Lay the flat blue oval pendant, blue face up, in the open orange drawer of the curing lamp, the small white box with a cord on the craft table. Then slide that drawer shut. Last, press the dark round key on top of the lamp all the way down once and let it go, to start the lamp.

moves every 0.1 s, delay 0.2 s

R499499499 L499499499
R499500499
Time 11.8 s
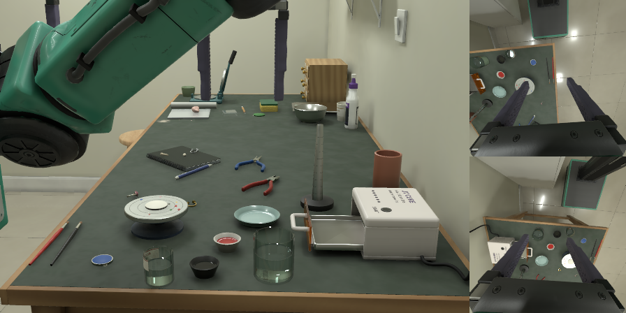C517 R504534417500600500400500506080e502491345 L423529452500600500400500505080e356488426

R501504501500501501500
R503511505501503502500e509510504
R504519509501505503500e516519507
R504528514501506504500e520524510
R502535519501507505500e521528515
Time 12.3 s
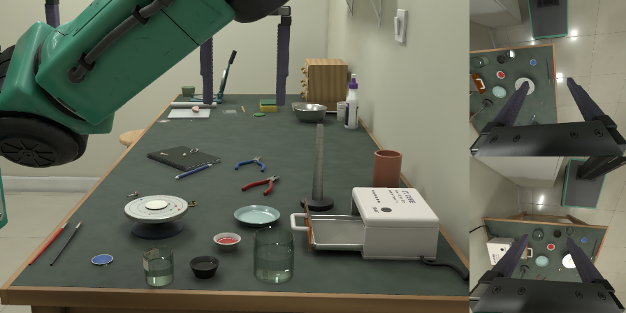C517 R505536418498600500400498508080e504493346 L423529452500600500400500505080e356488426

R496541524501507505500e522534520
R487546528501505504500e521538526
R478549532500504503500e518538532
R469549533e513535539
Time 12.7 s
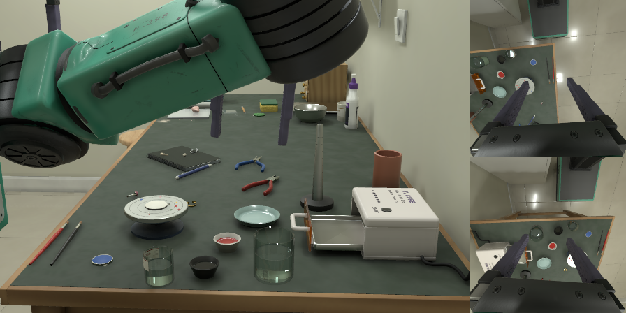C517 R506552427491600502402490518080e513506352 L423529452500600500400500505080e356488426

R461547533500500500500e509533542
R454544531501498498500e503531545
R450539527502496496500e498525545 Le501499500
R450533522503494495500e494518543
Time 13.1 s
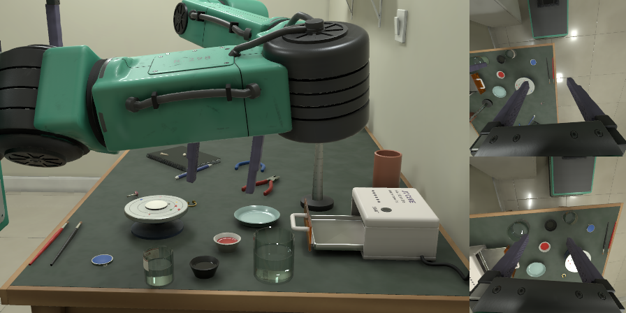C517 R493574441487599501403488521080e519522369 L423529452500600500400500505080e356488426

R453524519505494494500e491513539
R458519513505494494500e490510533
R465515509505494495500e490506527
R473510506504495497500e491503521
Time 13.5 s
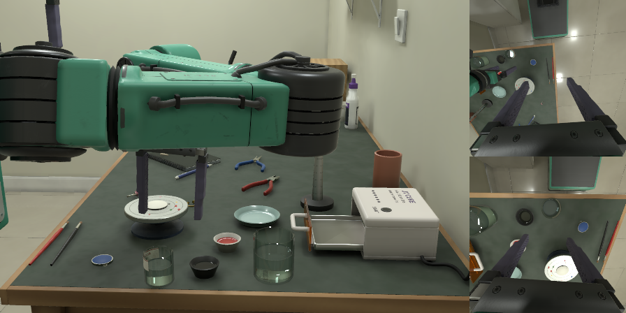C517 R472589452495600503401494513080e517531388 L423529452500600500400500505080e356488425

R482506503503497498500e494502513
R491502501e497501506
Re499500502
hold
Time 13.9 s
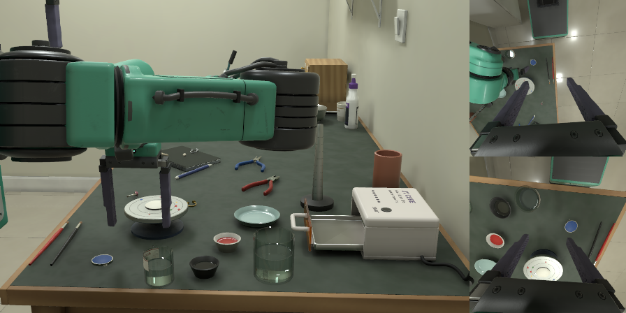C517 R460594455500600508400500506080e513533398 L423529452500600500400500505080e356487425

hold
hold
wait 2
R499499498
R498498498
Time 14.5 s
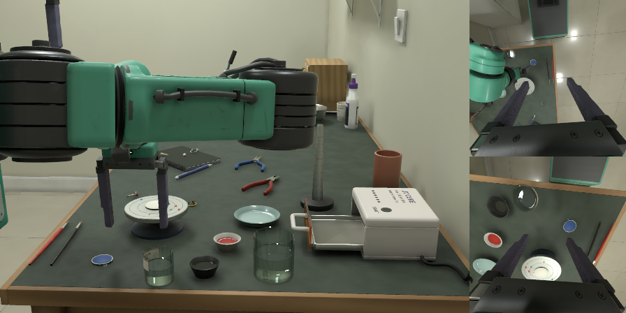C517 R460594455500600509400500506080e513532398 L423529452500600500400500505080e356488425

hold
hold
hold
R484507497500500500472
R468516495
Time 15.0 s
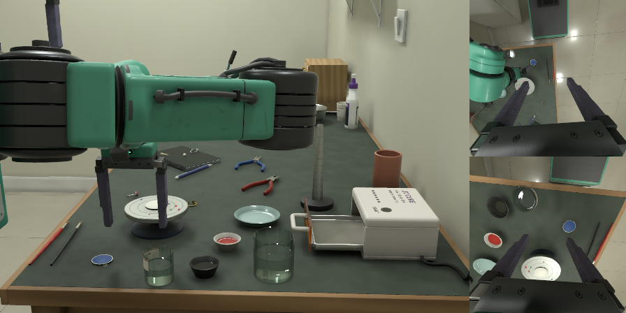C517 R460594455500600509400500506080e513532398 L423529452500600500400500505080e356488425

R465524494
R470528495
R482525496
R494518498
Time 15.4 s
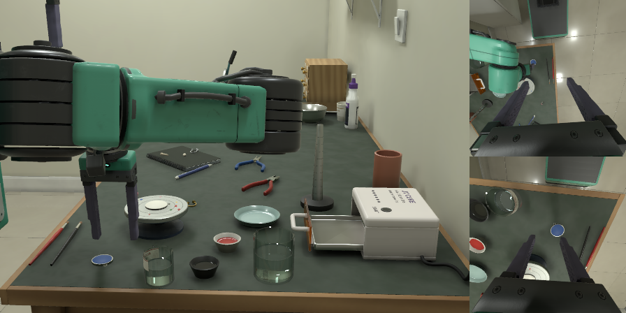C517 R449600454500600508400500506052e509536404 L423529452500600500400500505080e356488425

R499509499
hold
hold
R500499499500500500474
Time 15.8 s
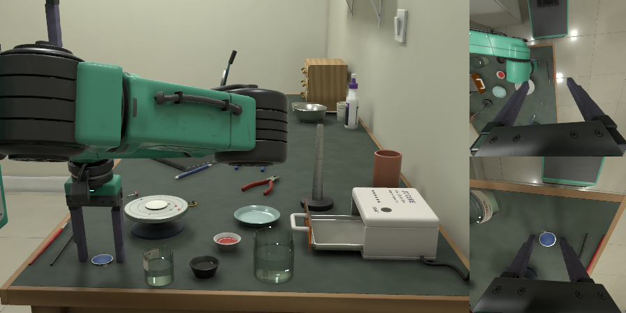C517 R445609453500600508400500506052e506541407 L423529452500600500400500505080e356488425

hold
hold
R499499499
hold
hold
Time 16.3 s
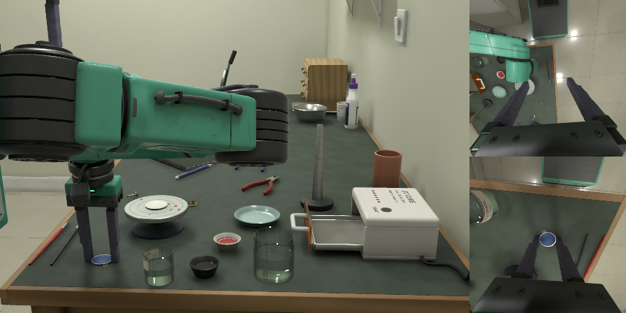C517 R445609453500600508400500506033e506541407 L423529452500600500400500505080e356488425

hold
R499499499500500499490
hold
hold
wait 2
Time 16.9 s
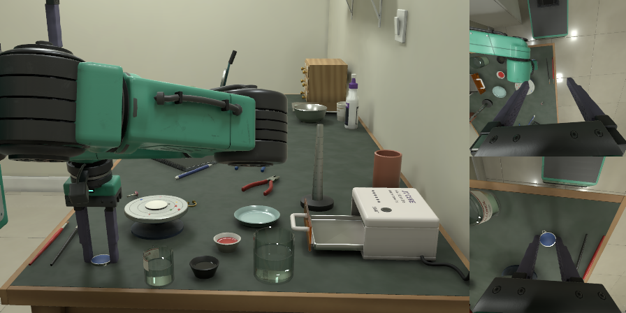C517 R445609453501600508400500506032e506541407 L423529452500600500400500505080e356488425

hold
R505483500500501500500
R512468502500503500500e509483494
R525466504500508500500
R539471506500513500500
R547476508500515500500
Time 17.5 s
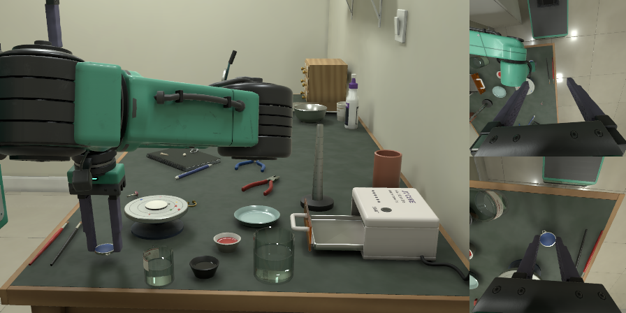C517 R447602453501600509400500508032e508537405 L423529452500600500400500505080e356488425

R549480509500516500500
R550487509500518499500
R551493509500518499500
R551497509500518499500
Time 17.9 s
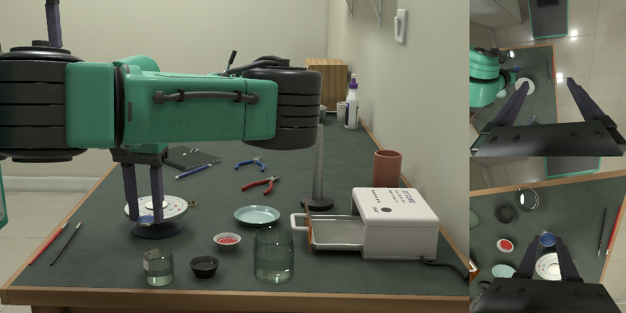C517 R467591457502600509404499529032e514531395 L423529452500600500400500505080e356488425

R550499509500519499500
R550500509500519499500
R551500509500519499500
R551499509501518499500
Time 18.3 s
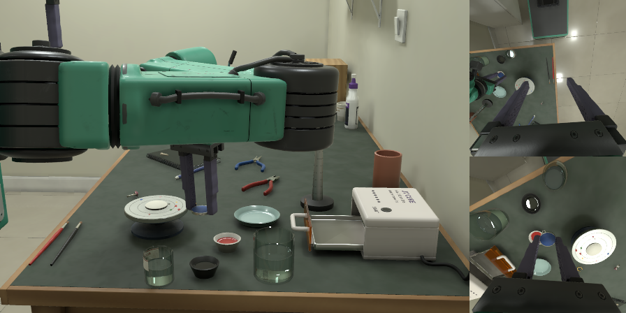C517 R490590461504600507416500555032e517530388 L423529452500600500400500505080e356488425

R550499508501518499500
R550500508500519499500
R550500509500519499500e497498512
R550500510500518499500
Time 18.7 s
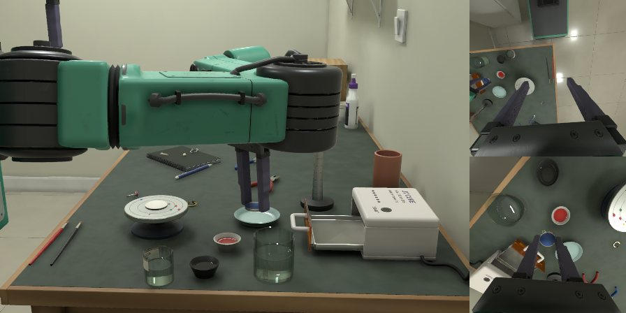C517 R513590465506600506435500576032e517530387 L423529452500600500400500505080e356488425

R549499509501518499500
R543499508501516498500
R534499507500513498500
R519499504500507499500
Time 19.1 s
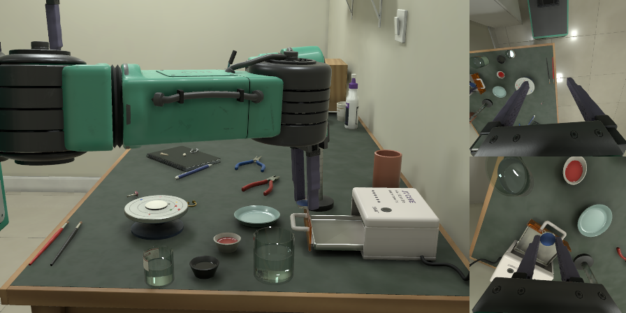C517 R535590469506600503459500591032e515530394 L423529452500600500400500505080e356488425

hold
hold
hold
hold
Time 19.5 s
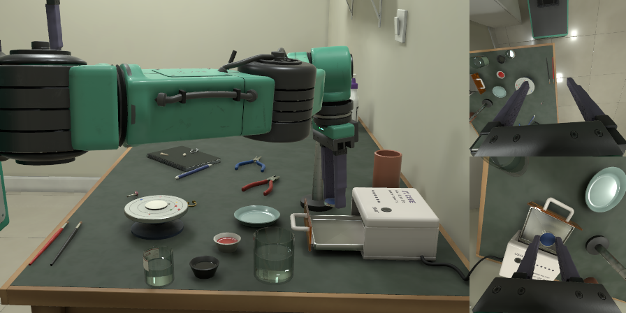C517 R545590471508600502471500596032e512530400 L423529452500600500400500505080e356488425

hold
hold
R498499499
hold
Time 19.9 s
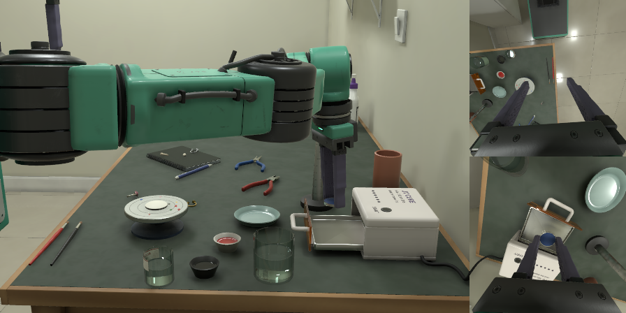C517 R545590471508600502471500596032e512530400 L423529452500600500400500505080e356488425

hold
hold
R499511499
R499523499
R499526499
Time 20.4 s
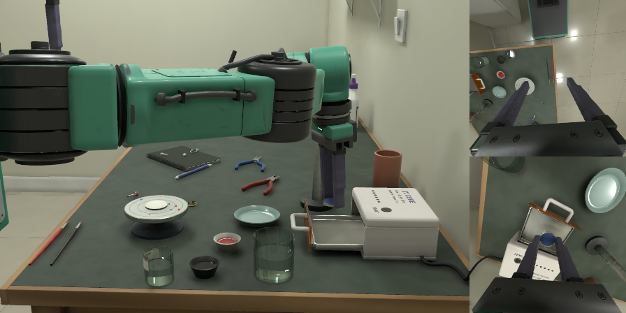C517 R545590471508600502471500596032e512530400 L423529452500600500400500505080e356488425

R499522499
R499517499
R499511499501500499540
R499505499501500499540
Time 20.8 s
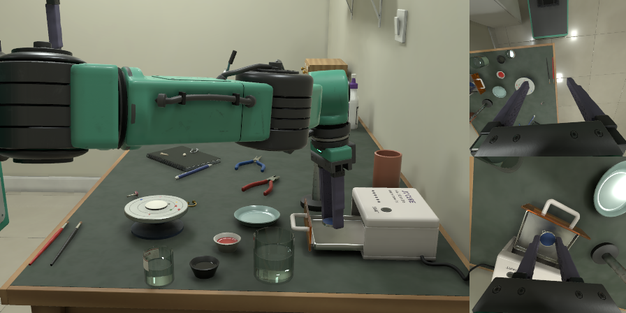C517 R545601471508600502470500596032e511533401 L423529452500600500400500505080e356488425

R499501498500500500540
R499499499500500500524
hold
hold
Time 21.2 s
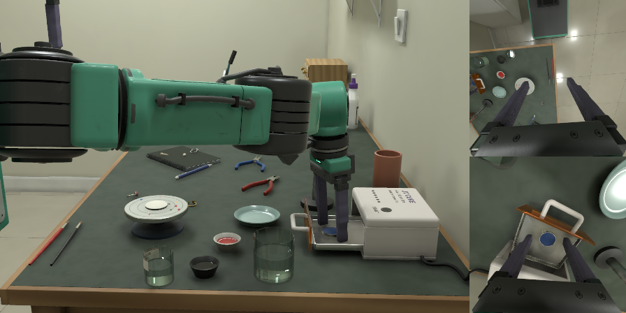C517 R545605471508600503471500596072e511535401 L423529452500600500400500505080e356488425

hold
hold
R497483499500504499506
R493468499500507497500
R485465499501510496500
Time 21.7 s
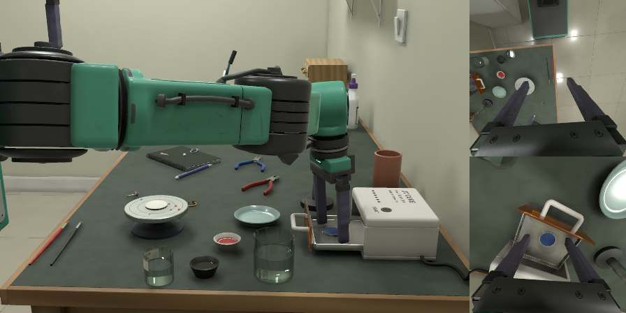C517 R545605471508600503471500596074e511535401 L423529452500600500400500505080e356488425

R477470500501513495500
R471484500500515494500
R469500500500515494500e499500501
R477516500500512496500e498501503
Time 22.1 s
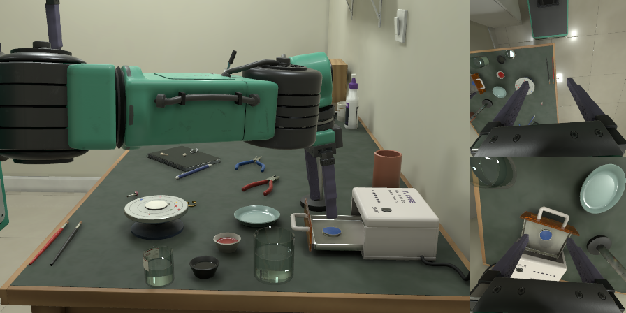C517 R539591471515599502485500599080e514531397 L423529452500600500400500505080e356488425

R487525500501509497500e497507506 L499500499
R495525500501505498500e497508505
R498521498
R499511498
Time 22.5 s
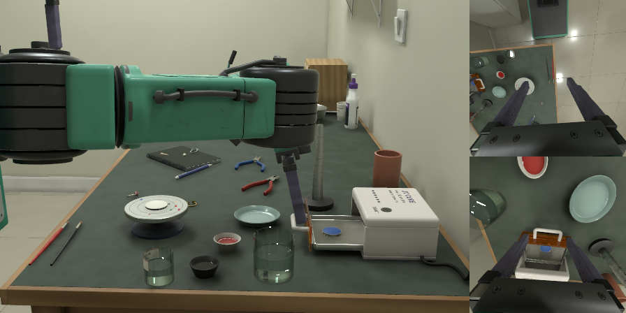C517 R529597472522597499504500600080e513532398 L423529452500600500400500505080e356488425

hold
hold
R499498500500500500479
hold
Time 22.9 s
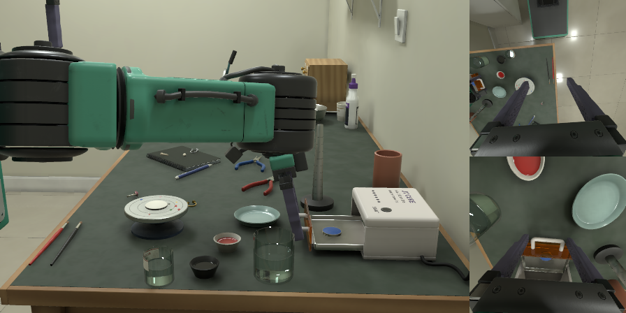C517 R529603472523597499505500600080e513534398 L423529452500600500400500505080e355488425

R499499499
hold
hold
hold
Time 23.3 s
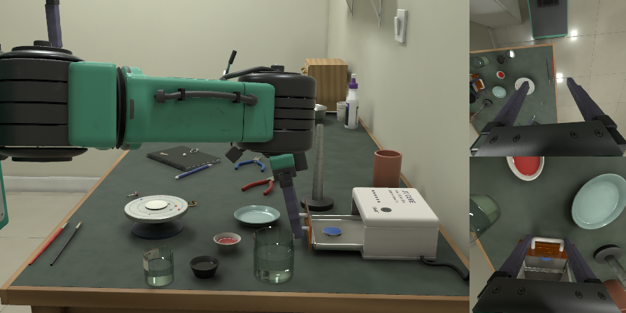C517 R529603472523597499505500600066e513534398 L423529452500600500400500505080e355488425

hold
R499499499500500500490
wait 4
R504501499
R510502498
R519503498
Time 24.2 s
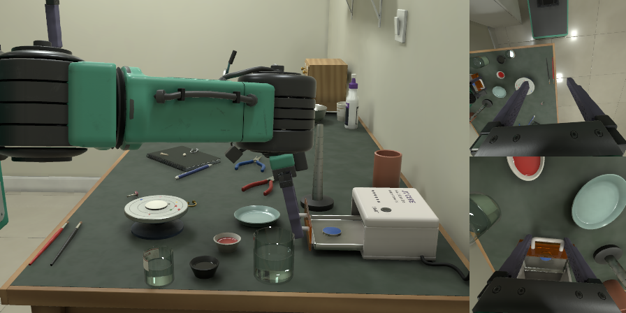C517 R529603472523597499505500600066e513534398 L423529452500600500400500505080e356488425

R526502498
R529501498
R529501498
R526502498
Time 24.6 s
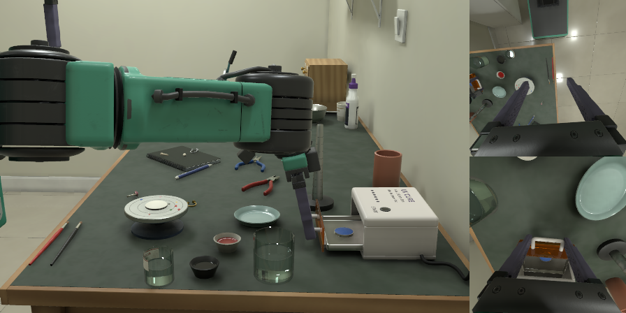C517 R536603471522598499505500600066e512534399 L423529452500600500400500505080e356488425

R523502498
R518502498
R513502498
R510503499
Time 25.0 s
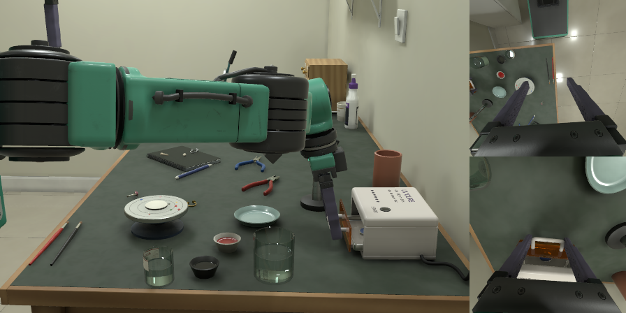C517 R547603471522598498505501600066e511535401 L423529452500600500400500505080e356488425

R509503499501501500514
R506503499
hold
hold
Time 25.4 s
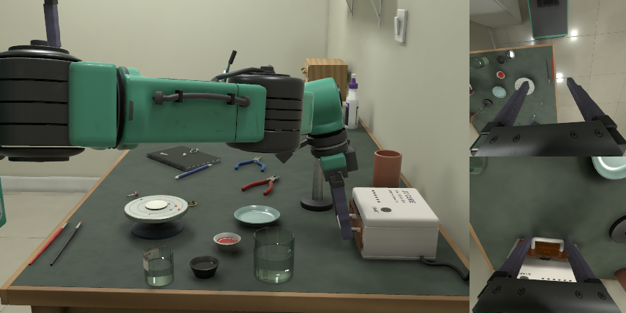C517 R550603471522598499505500600066e510535403 L422529452500600500400500505080e356488425

R500499499500500499500
hold
R498497499
hold
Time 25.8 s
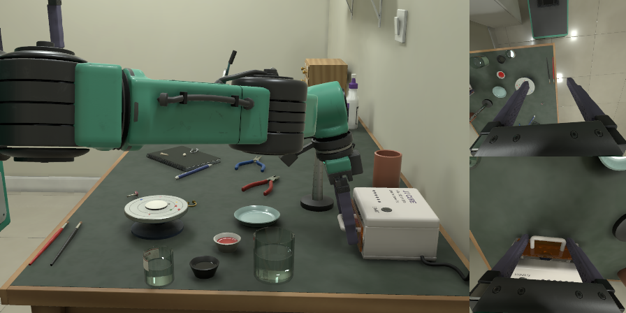C517 R552604471522598499505500600080e510535403 L424530452500600500400500505080e356488425

hold
hold
hold
R499498498
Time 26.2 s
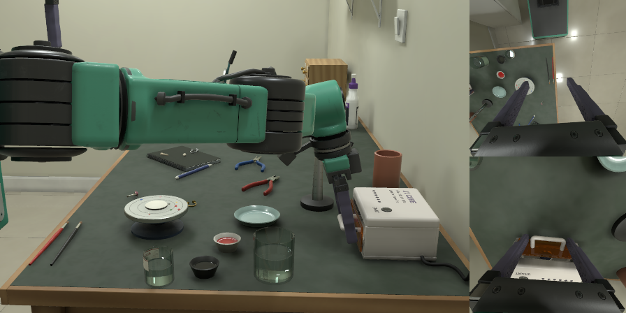C517 R552604471523597499505500600080e510535403 L423529452500600500400500505080e355488425

hold
hold
hold
R496482498
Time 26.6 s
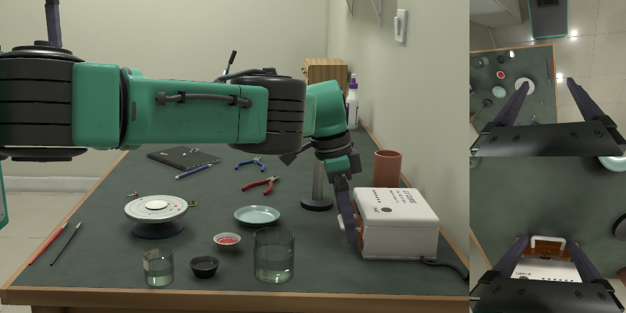C517 R552604470523597499505500600080e510535403 L423529452500600500400500505080e355488425

R492465496
R494457487
R501459477
R513470468
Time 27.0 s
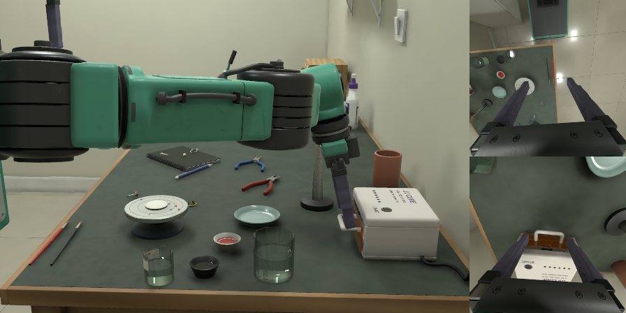C517 R550595469523597499505500600080e512533400 L423530452500600500400500505080e355488425

R524482464500501501500
R530494464
R530501468
R520508479
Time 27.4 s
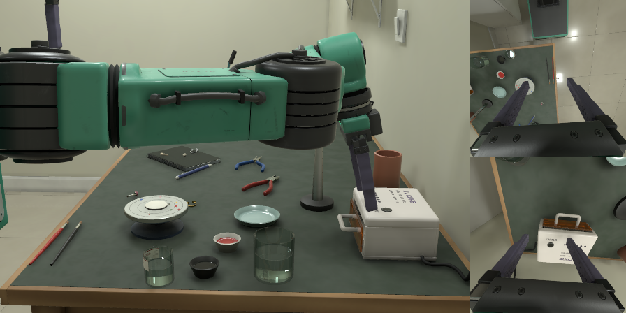C517 R558583456522597499506499600080e517529388 L423529452500600500400500505080e355488425

R508513490
R501513496
R499509499
R499504499
